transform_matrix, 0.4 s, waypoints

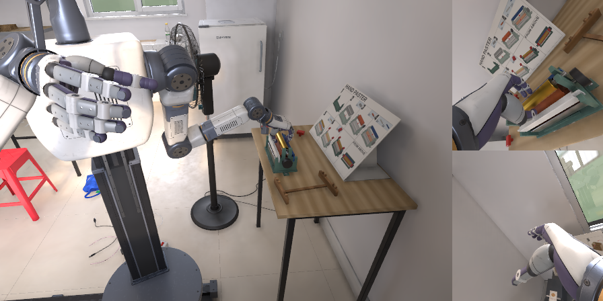R 473 84 581, 42 88 -22, 91 -38 19, 96, tips 15 -12 123, 21 106 124, 4 106 125, -13 107 122, -28 104 102. L -30 668 105, -24 24 -94, -33 -93 -16, 36, tips 15 -21 124, 24 -72 125, 6 -72 125, -10 -40 62, -22 -40 56. Camera 798 62 685, -78 32 -53, 40 92 -3
right matrix: -0.081 0.905 0.417 0.473 0.273 -0.382 0.883 0.084 0.958 0.186 -0.217 0.581; gripper: 0.096; thumb: 0.015 -0.012 0.123; index: 0.021 0.106 0.124; middle: 0.004 0.106 0.125; ring: -0.013 0.107 0.122; little: -0.028 0.104 0.102
left matrix: 0.914 -0.326 -0.240 -0.030 -0.269 -0.932 0.241 0.668 -0.302 -0.156 -0.940 0.105; gripper: 0.036; thumb: 0.015 -0.021 0.124; index: 0.024 -0.072 0.125; middle: 0.006 -0.072 0.125; ring: -0.010 -0.040 0.062; little: -0.022 -0.040 0.056

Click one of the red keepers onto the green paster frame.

right matrix: -0.082 0.906 0.416 0.473 0.273 -0.381 0.883 0.084 0.958 0.186 -0.216 0.581
left matrix: 0.951 -0.230 -0.209 -0.045 -0.185 -0.959 0.213 0.689 -0.249 -0.164 -0.955 0.154; gripper: 0.037; index: 0.024 -0.073 0.125; middle: 0.006 -0.073 0.125; ring: -0.010 -0.040 0.065; little: -0.021 -0.039 0.059
